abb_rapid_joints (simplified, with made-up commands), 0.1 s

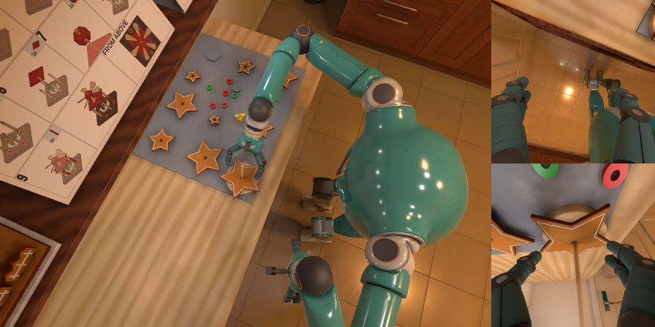R joints 97 65 -67 116 90 -53 -89, 490 -25 76, 15 57 -81, -95 31 4, 98, tips 0 -57 145, 12 58 146, -12 57 146. L joints 79 93 -12 130 -57 114 -22, 325 296 229, 1 1 -100, 0 -100 -1, 126, tips 0 75 145, 12 -74 147, -12 -74 147. Torso joints 396. Base. Camera 468 273 1058, 1 -31 -95, -100 -10 2
T_ROB_R: MoveAbsJ [97.1,64.7,-67.1,115.8,90.2,-52.9,-88.9], v10, fine, tool0;
T_ROB_R: g_MoveTo 97.9;
T_ROB_R: Set_thumb [0.0,-57.5,145.5];
T_ROB_R: Set_index [11.5,57.8,146.3];
T_ROB_R: Set_middle [-11.5,57.2,146.2];
T_ROB_L: MoveAbsJ [79.3,93.2,-11.5,129.8,-57.4,114.3,-21.9], v10, fine, tool0;
T_ROB_L: g_MoveTo 126.1;
T_ROB_L: Set_thumb [0.0,75.1,145.4];
T_ROB_L: Set_index [11.5,-74.0,146.6];
T_ROB_L: Set_middle [-11.5,-74.0,146.6];
Set_torso [396.4];
Set_base [0.0,0.0,0.0];

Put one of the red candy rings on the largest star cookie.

T_ROB_R: MoveAbsJ [97.0,64.8,-67.0,115.9,90.4,-53.0,-89.0], v10, fine, tool0;
T_ROB_R: g_MoveTo 96.3;
T_ROB_R: Set_thumb [0.0,-57.4,145.5];
T_ROB_R: Set_index [11.5,54.6,146.1];
T_ROB_R: Set_middle [-11.5,55.0,146.3];
